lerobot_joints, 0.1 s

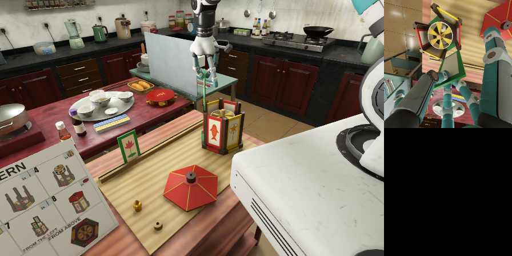R joints -2 39 84 -3 54 -65, 693 15 346, 7 -3 -100, 36 93 -1, 4, tips 0 -9 147, 100 -33 139, 7 9 147, -7 8 148, -105 -34 136. Torso joints 863. Base. Camera -47 360 642, 77 -29 -56, -38 -93 -3
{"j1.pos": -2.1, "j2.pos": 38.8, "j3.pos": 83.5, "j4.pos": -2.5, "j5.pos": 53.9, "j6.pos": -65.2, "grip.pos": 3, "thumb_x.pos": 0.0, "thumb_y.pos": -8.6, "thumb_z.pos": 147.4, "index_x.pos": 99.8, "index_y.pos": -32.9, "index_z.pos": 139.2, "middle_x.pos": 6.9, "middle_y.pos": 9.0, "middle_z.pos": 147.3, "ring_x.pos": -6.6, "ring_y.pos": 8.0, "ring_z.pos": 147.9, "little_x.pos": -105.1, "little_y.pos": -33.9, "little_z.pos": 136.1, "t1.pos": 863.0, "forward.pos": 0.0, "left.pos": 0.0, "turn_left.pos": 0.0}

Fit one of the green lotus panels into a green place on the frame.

{"j1.pos": -2.2, "j2.pos": 38.9, "j3.pos": 84.5, "j4.pos": -3.2, "j5.pos": 51.9, "j6.pos": -65.3, "grip.pos": 0, "thumb_x.pos": 0.0, "thumb_y.pos": -2.4, "thumb_z.pos": 143.9, "index_x.pos": 99.5, "index_y.pos": -32.9, "index_z.pos": 139.4, "middle_x.pos": 4.8, "middle_y.pos": 5.8, "middle_z.pos": 145.2, "ring_x.pos": -3.6, "ring_y.pos": 2.2, "ring_z.pos": 144.7, "little_x.pos": -105.0, "little_y.pos": -33.8, "little_z.pos": 136.2, "t1.pos": 863.0, "forward.pos": 0.1, "left.pos": 0.0, "turn_left.pos": 0.0}
